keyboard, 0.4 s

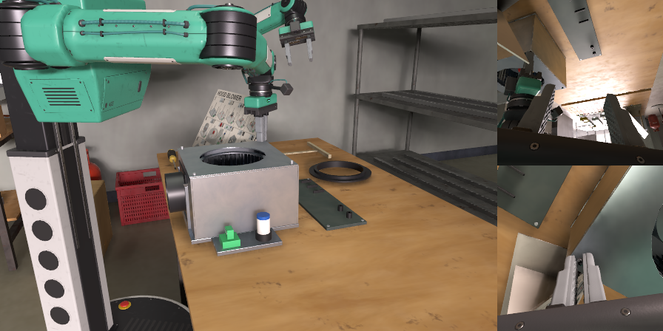R 30 263 1092, 0 100 0, -52 0 -85, 8. L 162 55 1271, 4 79 -61, 97 -18 -17, 56. Base. Camera 439, -1 30 95, 100 3 0

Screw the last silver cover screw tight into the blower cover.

R> e7 x8
